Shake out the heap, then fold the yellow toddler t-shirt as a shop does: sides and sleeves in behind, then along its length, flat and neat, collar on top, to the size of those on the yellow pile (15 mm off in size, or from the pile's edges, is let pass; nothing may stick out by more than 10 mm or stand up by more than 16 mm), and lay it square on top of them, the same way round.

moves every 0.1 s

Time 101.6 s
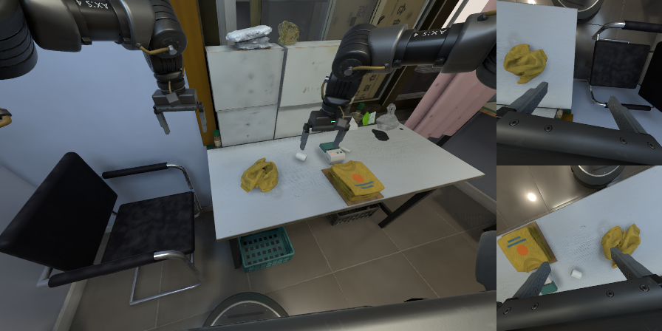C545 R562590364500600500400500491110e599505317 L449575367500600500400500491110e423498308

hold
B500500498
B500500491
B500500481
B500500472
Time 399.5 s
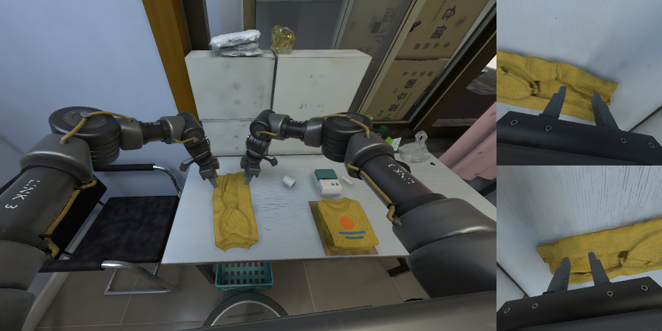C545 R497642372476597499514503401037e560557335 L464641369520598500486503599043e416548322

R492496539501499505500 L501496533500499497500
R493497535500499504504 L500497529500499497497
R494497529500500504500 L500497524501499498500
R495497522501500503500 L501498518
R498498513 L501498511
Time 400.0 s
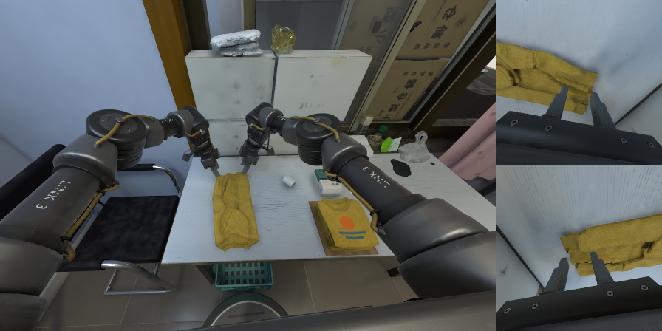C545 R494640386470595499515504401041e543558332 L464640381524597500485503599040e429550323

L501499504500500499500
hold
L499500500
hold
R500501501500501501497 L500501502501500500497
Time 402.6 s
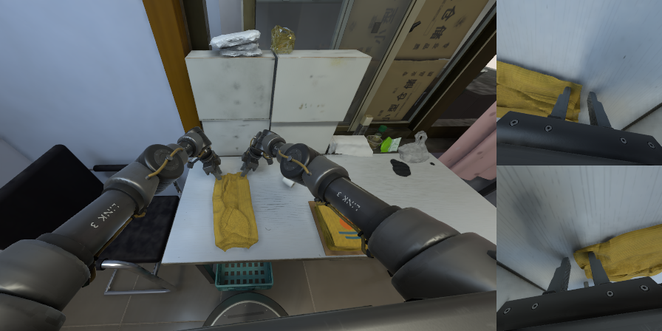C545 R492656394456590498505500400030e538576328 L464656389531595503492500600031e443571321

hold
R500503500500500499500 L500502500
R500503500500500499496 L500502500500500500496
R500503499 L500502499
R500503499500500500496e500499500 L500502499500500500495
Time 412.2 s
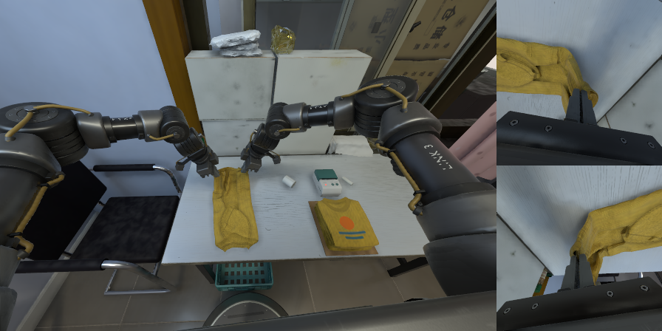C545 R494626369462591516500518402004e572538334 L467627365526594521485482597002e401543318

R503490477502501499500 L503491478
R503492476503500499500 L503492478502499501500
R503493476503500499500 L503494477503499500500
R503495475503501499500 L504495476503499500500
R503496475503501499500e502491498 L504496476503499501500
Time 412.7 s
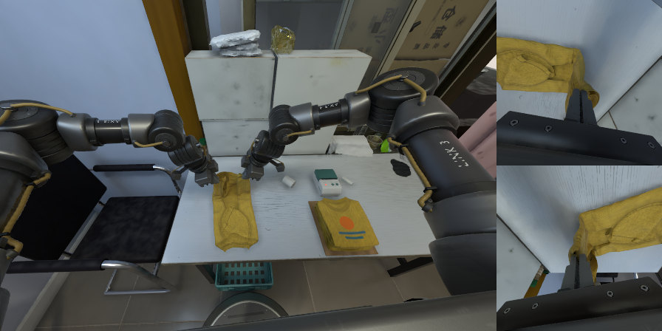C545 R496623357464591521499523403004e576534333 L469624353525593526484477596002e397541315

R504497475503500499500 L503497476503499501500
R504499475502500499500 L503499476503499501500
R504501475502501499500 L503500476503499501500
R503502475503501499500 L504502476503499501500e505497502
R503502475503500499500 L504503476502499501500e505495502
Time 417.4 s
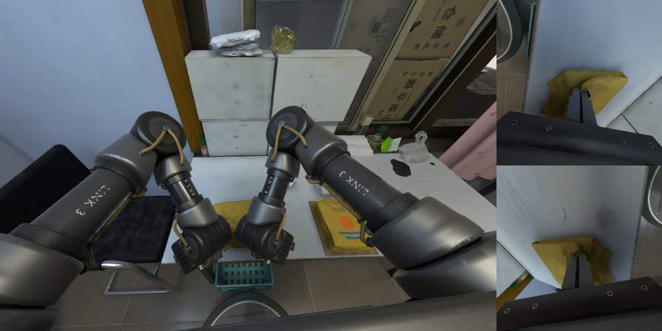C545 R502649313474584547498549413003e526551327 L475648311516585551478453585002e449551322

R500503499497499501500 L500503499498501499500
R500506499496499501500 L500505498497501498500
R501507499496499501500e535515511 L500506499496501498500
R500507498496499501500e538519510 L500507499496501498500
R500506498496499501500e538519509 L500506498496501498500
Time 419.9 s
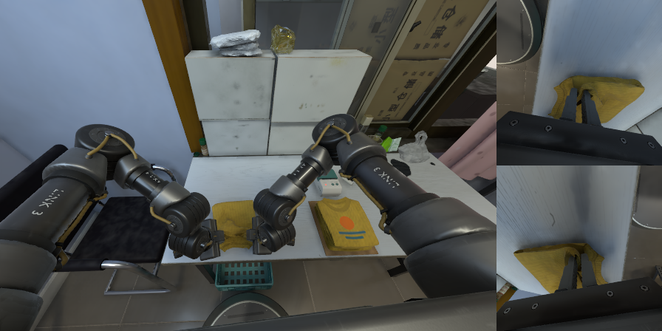C545 R502653311471591529502531405011e556559334 L475652309522591534480470593015e418558322

R501498497492497499510 L500498496492503499509
R501498496492497499500 L501498496492503499500
R500498496492498500505 L501498497492502499505
R500498497493498500500 L500498497493502499500
R500498497495498500500 L500498497495502499500
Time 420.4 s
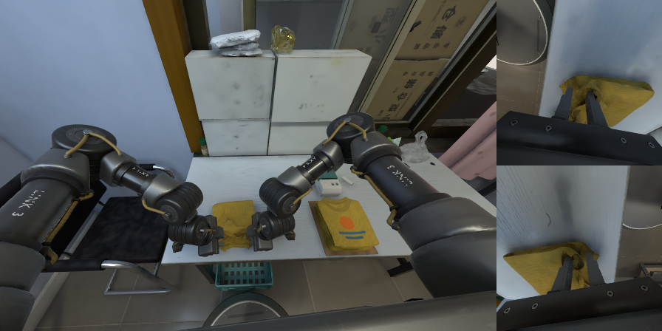C545 R502653309471594516506519402024e565558335 L475651307525595521484482597024e409557320

R501498495497499499500 L500498495497501499500
R501497493 L501498493
R500497492 L501497492
R501496493 L501496493
R502492495 L500492495
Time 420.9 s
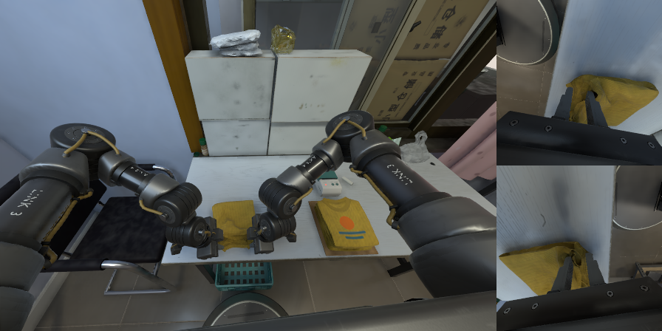C545 R503651306471595514507517402024e564557335 L475649304525595520484484597024e409556320

R503487498 L498487497
R503484499 L497484499
R503483500 L496482500
R504481506498500500500 L494482505498500500500
R505482512496499500500 L491482511496501500500e479477493
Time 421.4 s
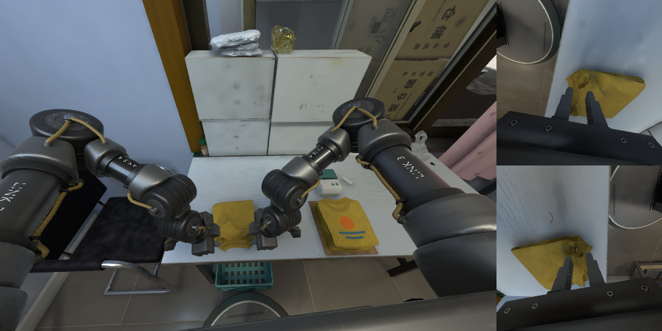C545 R505643307471595513507515401024e565549335 L473641305525595518484486598024e408548320

R506482519494498500500 L488482517494502499500
R507482523493498499500e530480497 L487481521493502499500
R508482525493498499500e528479495 L486482523493502499500
R507483525493498499500 L486484522493502499500
R506486522493498499500 L488486519494502499500
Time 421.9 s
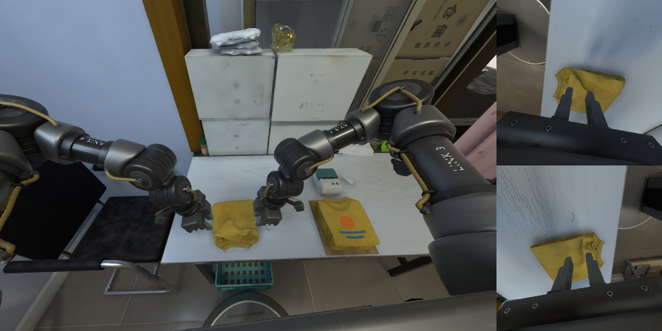C545 R508633319472596501511504401024e579539333 L466631315527596506487497599024e394538314

R504488517495498500500 L492488516495501499500
R503494509497499500500 L495494508
L498498503499500500500
hold
hold
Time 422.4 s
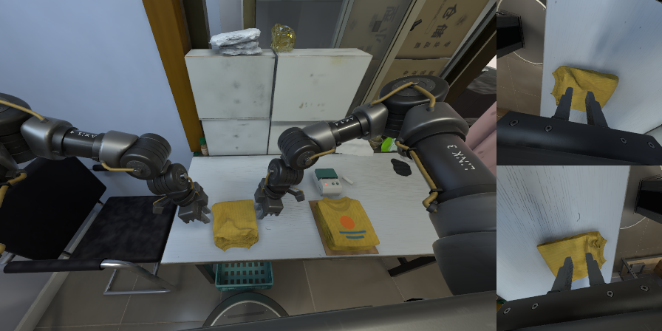C545 R509631322473596496512500401024e583537332 L465629318528596502488501599024e390536312

R498503501500500499495 L502503502500500501495
R495506503500501498492 L504506505499500502492
R492509504500501498500 L506510508499499502500
R490510505499501497496 L507512510499499502496
R489512506499501497500 L508514511499499503500
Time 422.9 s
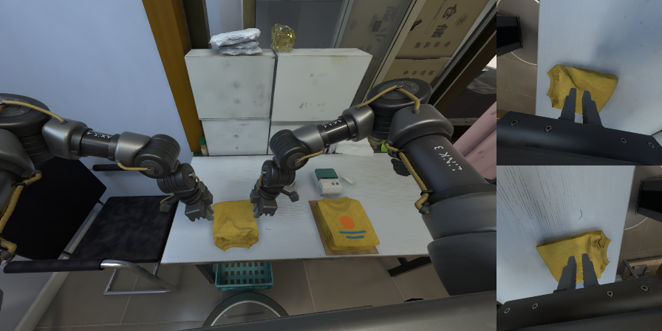C545 R506634324476597496511499401012e578539334 L467633322525597501487502599012e394538314

R488513506499501497497 L509515511499499503497
R489514505500502497500 L509516511499499503500
R490514505500501497500 L508516511499499503500
R492514504500501497500 L506516509499499503500
R494514503 L505515507499499502500
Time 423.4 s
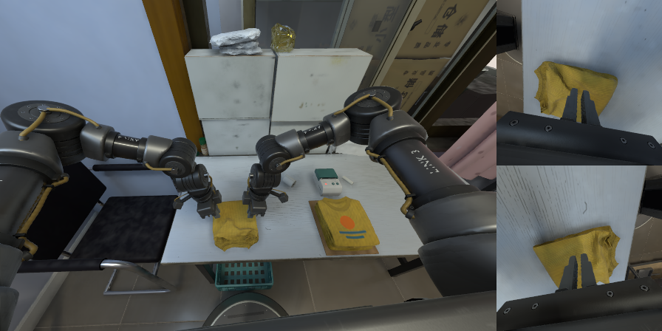C545 R501642326481598496509497400008e568543335 L471641327520598499486504599009e404543318

R496514501500501499500 L503515503
R499514501500500500503 L501515501500500500503
R500516500500500500503 L500516500501500500503
R500517500500500500497 L500517500501500500503e504510501
R500516500e496510500 L500516500500500500503
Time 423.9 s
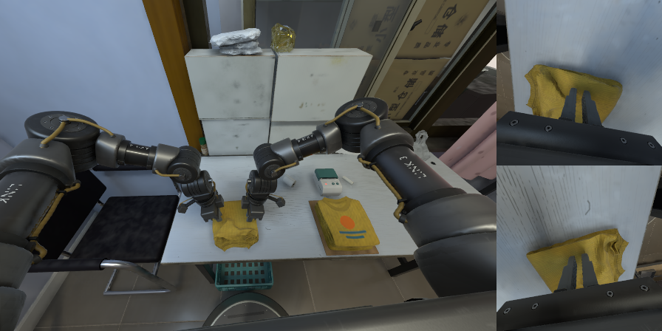C545 R500649327481598495508497400011e566549335 L472649328519598500485503599012e406549319

R500515500 L500515500500500500495
R500512500 L500512500
R500509500500500500506 L500509499500500500497
R500505499 L500505499500500500504
R500502498500500500513 L500502498500500500516
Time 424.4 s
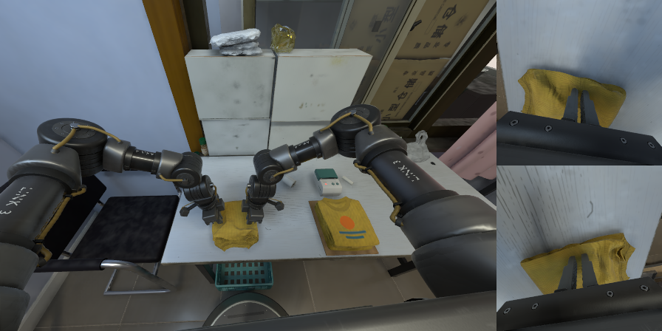C545 R500654327481598495508497400016e565553335 L472654327519598499485503599014e407553319

R501500497 L500500497
R501500497500500500507 L501500497500500500508
R501501497 L501501496
R500501497500500500507 L501501496500500500508
R500500495 L501500495
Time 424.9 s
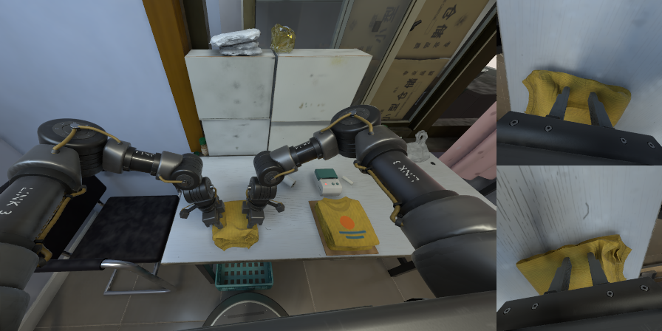C545 R500654325481598496508497400031e565554335 L472654326519598499485503599034e407553320

R500500495500500500507 L501500495500500500507
R500500495 L501500494
R501500495500500500507 L501501494500500500508
R501500494 L501500494
R501500494500500500507 L500500494500500500508
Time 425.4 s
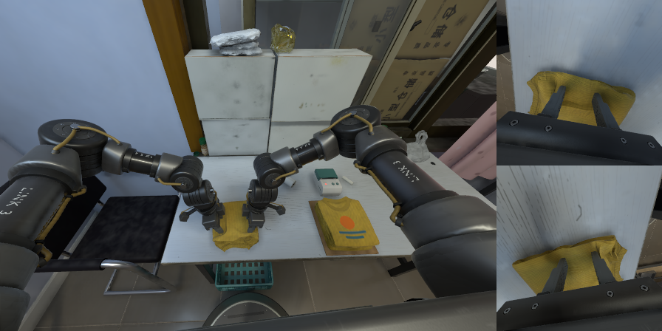C545 R501654322481598496508497400050e565554335 L473654323519598500486503599055e407553319

R500500494 L500500493
R500500494500500500507 L501501493500499500508
R500500494 L501500493
R500500495500500500507 L501500494500500500507
R500500495 L501500495
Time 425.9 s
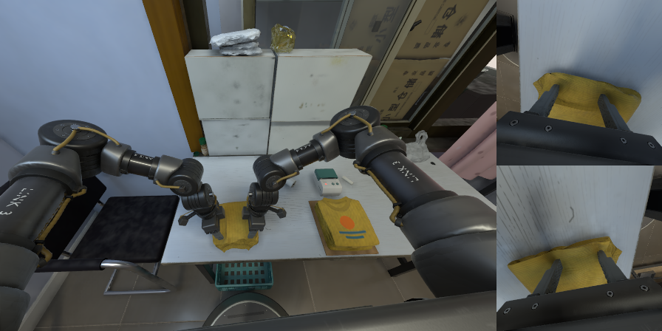C545 R501654320481598496508497400065e565554335 L473654320519598500485503599072e407554319

R500500495499500500507 L501501495499500500508
R501501495 L501500494
R501501496500500500506 L501500495500500500508
R500500496 L501500495
R500500496500500500507 L501501496500500500508
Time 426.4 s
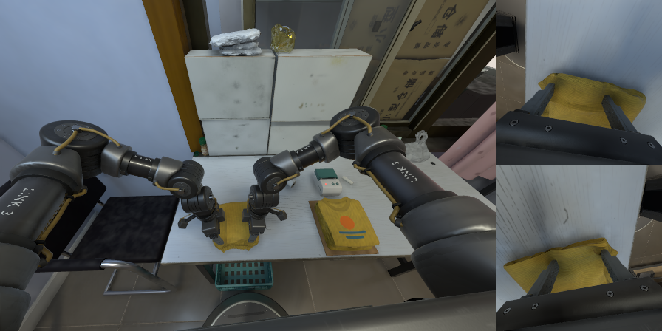C545 R501654317481598496508497400084e565555335 L473654317519598500485503599094e407554319

R500500497 L501500497
L500500498
R500500499 L500500499499500500497
hold
L500500499500500500496
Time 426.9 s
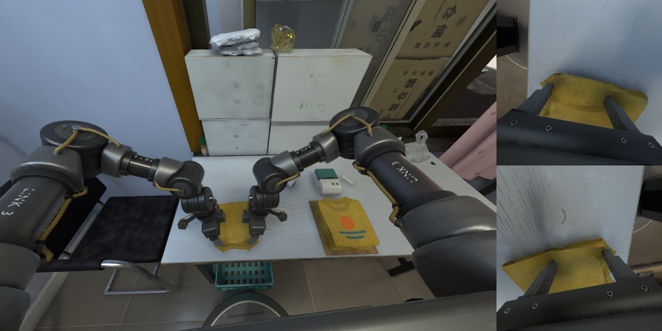C545 R501654317481598496508497400085e565555335 L473654316519598499485504599091e407554319

hold
L500501500500500500503
hold
hold
hold
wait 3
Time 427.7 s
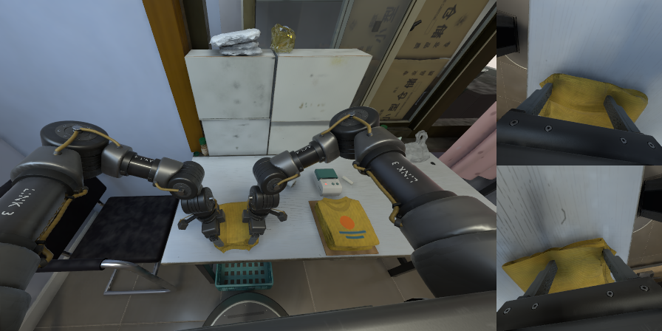C545 R501654317481598496508497400085e565555335 L473654316519598500485503599094e407554319

R500497500 L500496500
R500493500 L500492500
R500488500e500486501 L500488500
R500486500e500485501 L500486500
R500486499 L500486500
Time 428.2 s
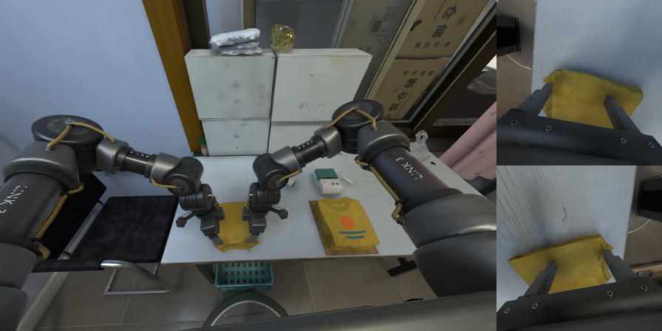C545 R501649317481598495508497400085e565550335 L473649316519598500485503599094e407551319

R500487500500500500487 L500487499500500500485
R501490502 L500490501e500487500
R501493504501500499477 L499493503500500501471e503490501
R501494506 L497495505501500501500
R501495507502500499486 L496495506501500501484
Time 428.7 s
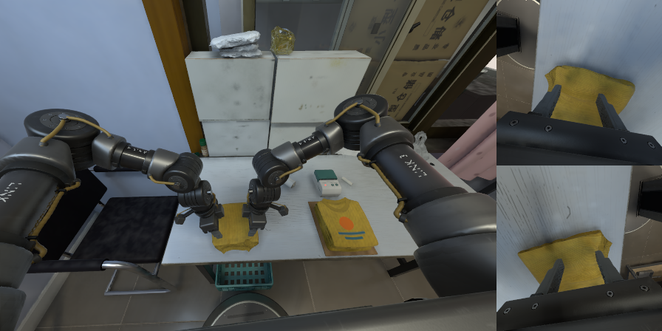C545 R501647318482598496508498400052e565548335 L472647318518598500485502599058e407548319

R502496508502500498500 L495496506502500502500
R502495510502500498486 L496495508502500502483
R502495510502500499500 L495496508502500502500
R503496510502500499487 L495496508501500502483
R502497509502500499500 L495496507501500502500
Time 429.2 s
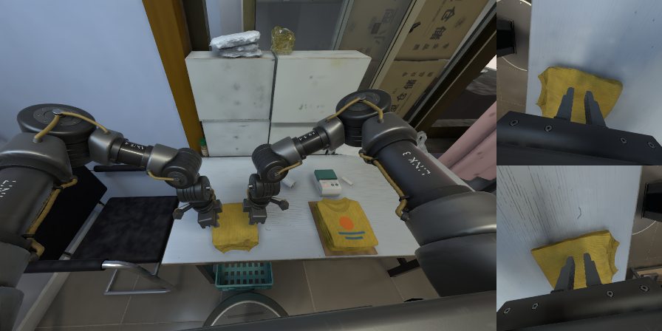C545 R502644323485599500508501400018e565545335 L470644321515599503485499599019e407545319

R502497508502500499489 L496497506501500502486
R501498507501500499500 L496498505
R501498506501500499500 L497498504501500501500
hold
hold
hold
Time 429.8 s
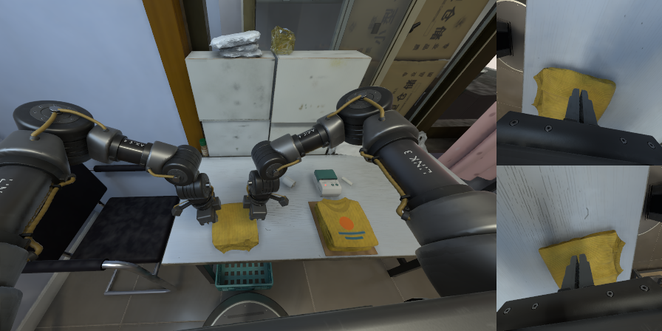C545 R503643326486599502508503400003e565543335 L469643323513599504485498599003e407544319

R500504499 L500505500
R500510500 L500510500
R500516500 L500515500
R500519501 L500518500
R500520500 L500521499
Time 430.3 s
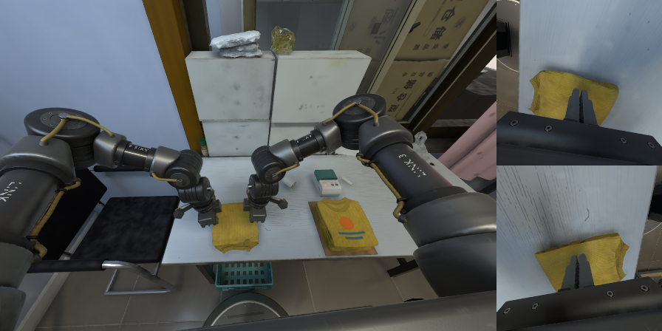C545 R503649326486599502508503400003e564548335 L469649323513599504485498599003e407548320

R500519500 L500520500
R500517499 L500517499
R500514500500500500508 L500513500501500500508
R500508500 L500508501
R500502502500500500516 L500503502500500500515
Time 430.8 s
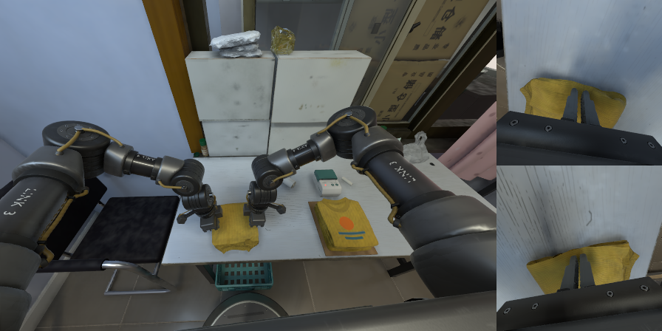C545 R503657326486599501508503400011e563554335 L469656324513599505485497599010e408555320

R500500502 L500500502
R500501503500500500509 L500500503500500500508
R500501504 L500501504
R500501505500500500508 L500501504500500500507
R500500506 L499501505
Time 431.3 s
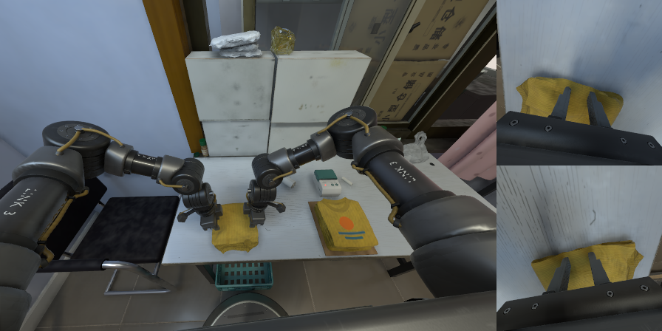C545 R503656328486599502508503400035e564554335 L468656325513599505485497599031e408555320

R500500506500500500508 L499500505500500500507
R499500507 L499500506
R499501506500500500508 L500501506500500500508
R500501507 L499501506
R500501507500500500508 L499501505500500500507
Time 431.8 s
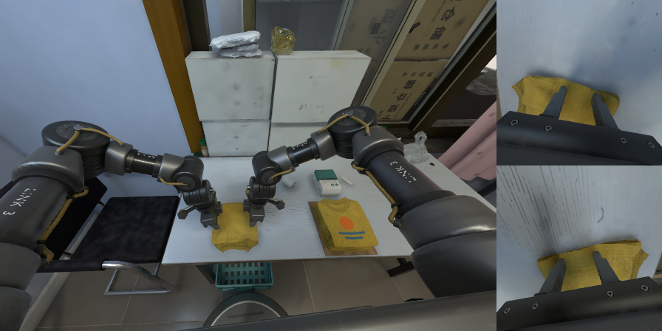C545 R502656331486599501509503400051e564554335 L468656328513599505485497599046e407554320

R500500507e496497500 L499500506
R500500506500500500509 L499500506500500500507
R500500507 L499500506
R499501507500500500508 L499501506500500500508
R499501507 L499501506
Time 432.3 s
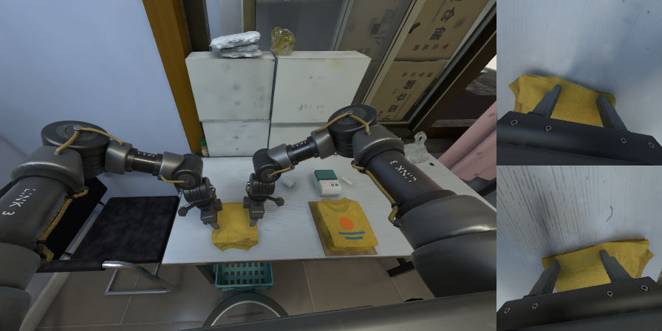C545 R502657334486599501508503400075e563554335 L468656331513599505485497599067e407554320

R499501506501500500508 L499501505500500500507
R499500506 L499500505e503497501
R500500505500500500508 L500500505500500500507
R500501505 L500500505
R500501504500500500508 L500501504500500500508
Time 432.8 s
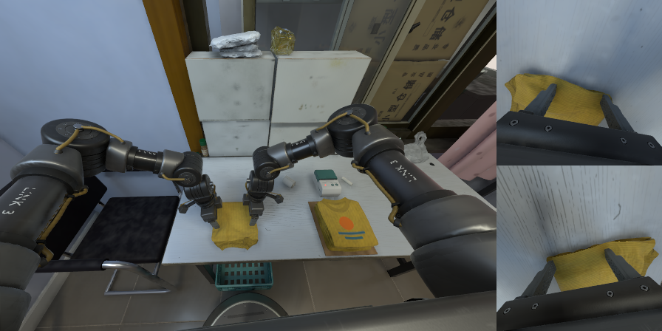C545 R502656337486599501508503400090e563553335 L467656333513599505485498599080e408553320

R499501503
R499500502 L500501502
hold
hold
hold
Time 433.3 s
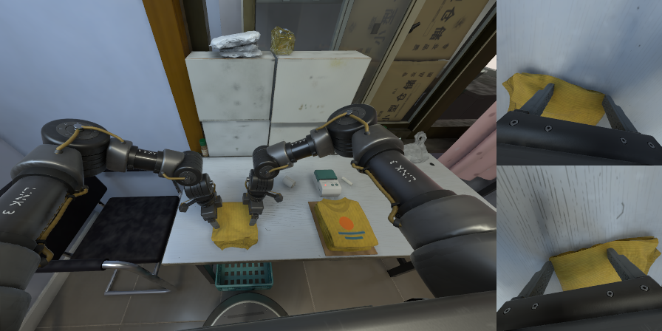C545 R502656338486599501508503400098e563553335 L467656334513599504485498599088e408553320

R500497500 L500497500
R500493500 L500493500
R500489500 L500489500
R500487500 L500487500
R500486500 L500485500
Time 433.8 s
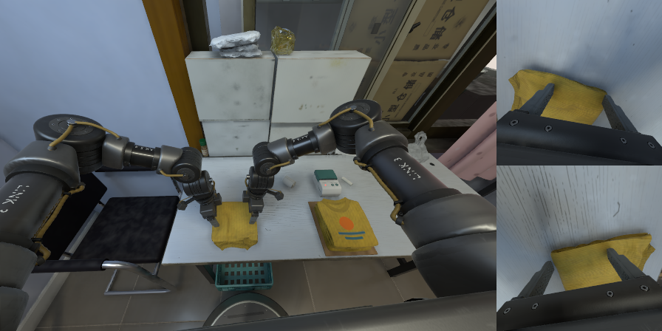C545 R502652337486599502508503400098e564551335 L467652334513599505485498599088e407551320

R500486500500500500484 L500486500500500500486
R498488499500500501500 L502488500500500499500
R496490498500500503469 L504491499500500497472
R494491497500500504500 L506491498501501495500
R492492496499499505475 L508491497501501495477
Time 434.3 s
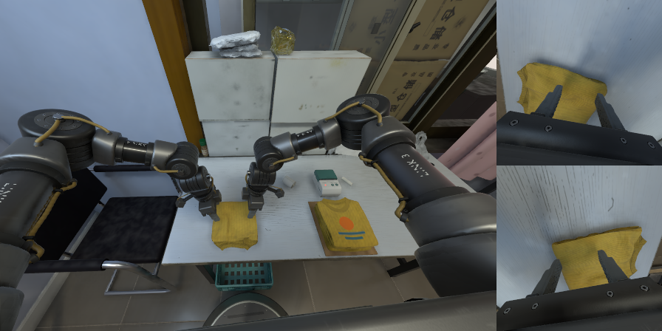C545 R500646337482598502508503400060e566547335 L469646333518598505486497599054e405548319

R490492495499499506500 L509491497501501494500
R490492495499499507482 L510492497501500494485
R490492495500500507500e509497500 L510492498501500493500
R490492495500500507483 L511493497501501493486
R490493495499499506500 L510494497501501494500
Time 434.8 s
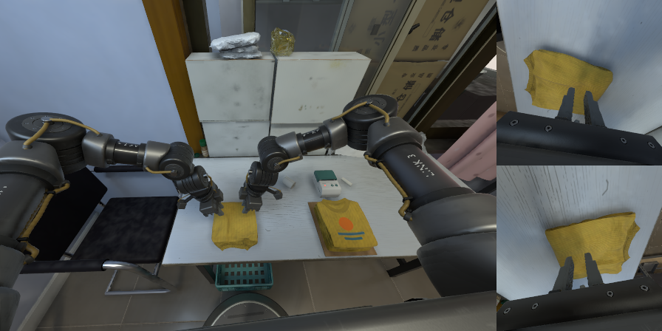C545 R495643334471596501509503400020e569548335 L474643332528596507486497599018e401548317

R491495495499499506485 L509495497501501494488
R493495496499499505500 L508495498501501495500
R495496497500500504500 L506496498500500496500
R497498498500500503500 L504497499500500497500
hold
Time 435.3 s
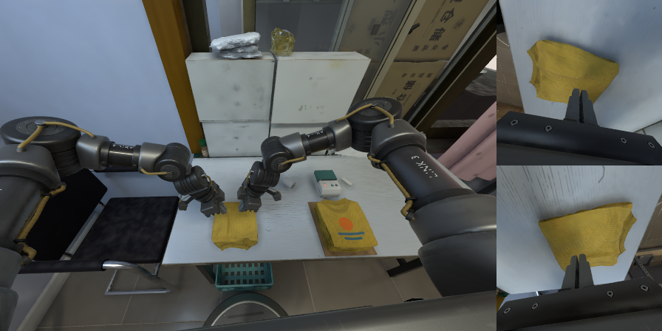C545 R492642333464593500510503401003e572549335 L477641331535593507487497599003e398550316

R500500500 L500500500
hold
hold
R501504498500501499500 L499504498500502501500
R502509495500502498500 L498509497500504502500
R502514493499503497500 L497514495499505503500
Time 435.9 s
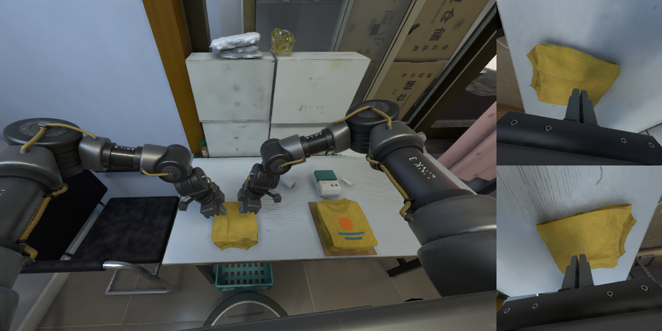C545 R493644332466594500508503400003e572550335 L476644330534594506490497599003e398551316

R502516493499504497500 L496516495499505503500
R502516493500504497500 L496516495499505503500
R503516494500503498500 L497516496500505502500
R502515496 L499515497
R501515499 L500515499
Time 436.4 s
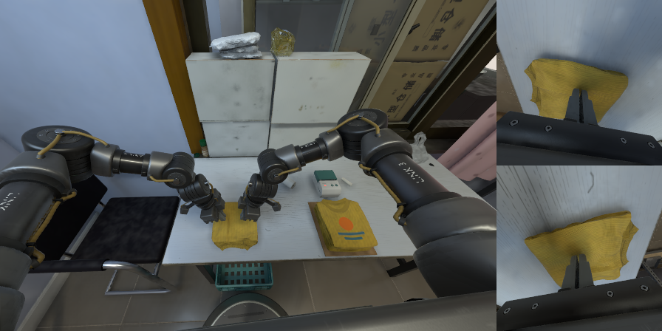C545 R494652329469595501503502400003e570556335 L475652328531595503497498600003e400555317

R500514499 L500514500
R500513500 L500513500
R500511500 L500511500
R500508500500500500508 L500508500500500500508
R500505501 L500504501
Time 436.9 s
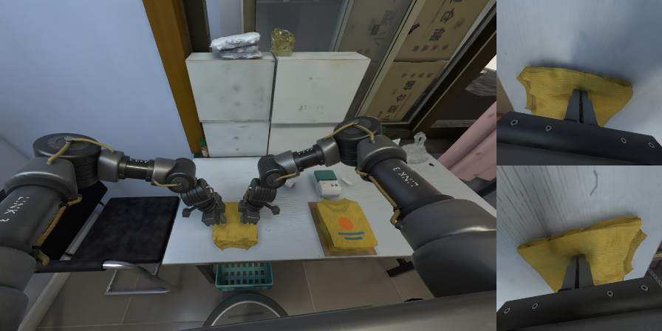C545 R494657329469595501503502400005e569560335 L475657329531595503497498600003e401560317

R500503501500500499514 L500502501500500500514
R500502502 L500502503
R500502503500500500508 L499502503499500500508
R500502504 L499502503
R500502504500500500507 L500502504500500501507
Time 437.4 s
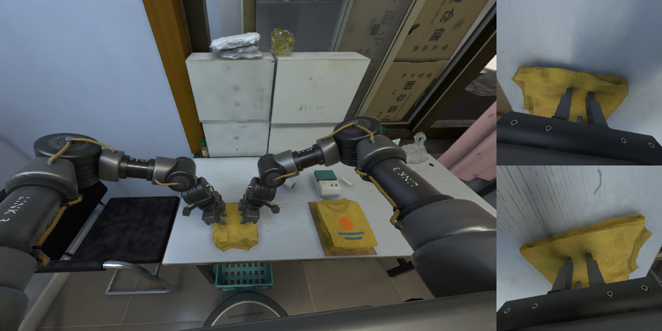C545 R494657331469595501503502400029e569561335 L475657330531595502497498600030e401560317

R500502505 L500502505
R500502505500500500507 L499502505500500500507
R500502506 L499502505
R500502506500500500507 L499502505500500500507
R500502506 L499502506
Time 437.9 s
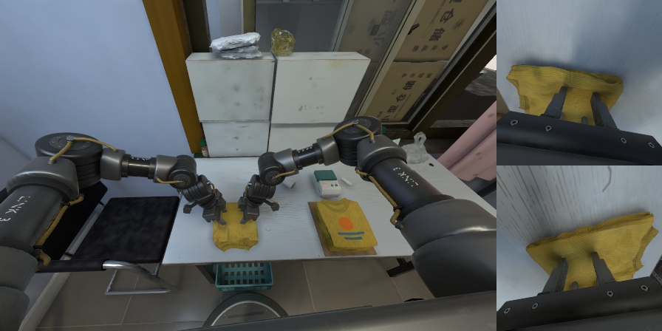C545 R493657333469595501503502400044e569560335 L475657333531595502498498600044e402560317

R500502506500500499507 L499502506500500500507
R500502507 L499502507
R500502506500500500507 L499502506500500500507
R500502506 L499502506
R501502505500500500507 L500502505500500501507
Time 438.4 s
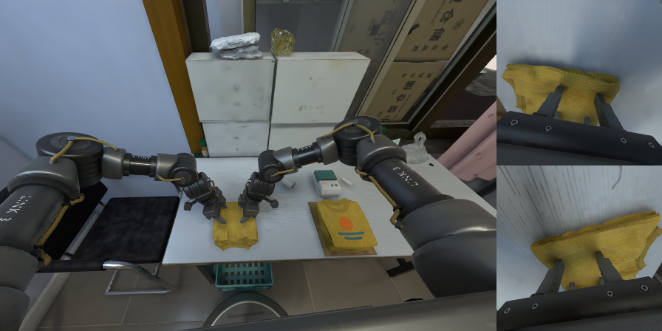C545 R493657336469595501503502400063e569560335 L475657335531595502498498600063e402560318

R501502506 L500502506
R500502505500500499507 L499502505500500500507
R500502505 L499502505
R500502503500500500508 L499502503500499500508
R501502503 L500502503
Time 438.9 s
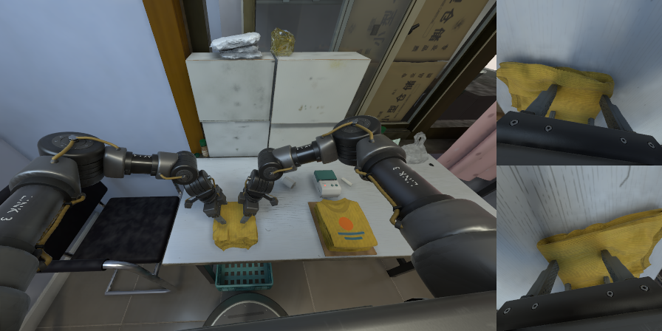C545 R493657338469595501503502400078e569560335 L475657337531595502497499600078e403560318

R501502502 L500502502
hold
hold
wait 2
R500498501 L500498501
R500494501 L500494501
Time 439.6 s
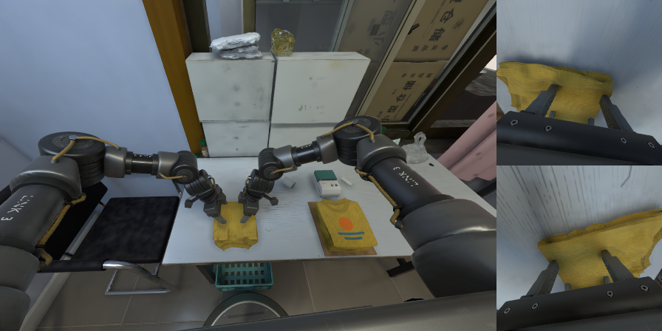C545 R493656338469595500503501400078e569560335 L475656338531595502497499600078e403560318

R500489501 L500489501
R500486500 L500486500
R500484500 L500484500
R501484498500500500494 L499484498500501500494
R504485493500500499500 L498485493500501501500
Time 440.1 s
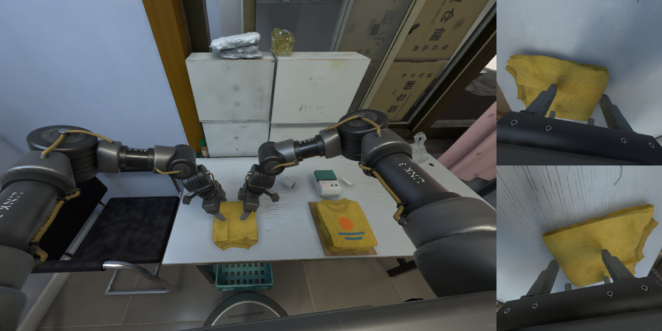C545 R494650338469595501503502400079e570555335 L475650338531595502497498600078e402555318

R507487486500500498488 L496486486500500502488
R511487478500501497500 L494487477500500503500
R514487472500501497495e504486500 L492487471499500503495
R516487467499501497500 L491487466499501503500
R517488465499500496494e504493500 L490488465499501504494e495486498
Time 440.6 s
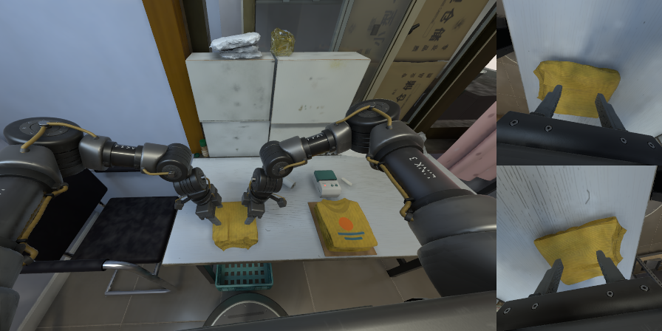C545 R499643327473596501502502400062e572549335 L472643326527596502498499600061e398550316

R517489466499500496500e500488500 L490489465499501504500e497486498
R516490468499500496494 L492490468499501504495
R514492473499501497500 L493492473
R510494479499501497500 L494495479499500502500
R506497489 L496497489
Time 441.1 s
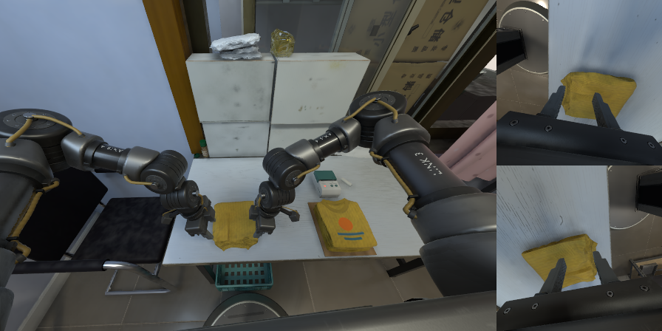C545 R507639312479598500501501400050e572545335 L467639312522598501499499600050e397545316

L499499496
hold
R500500500
hold
R499501499501499500500 L501501499501500501500
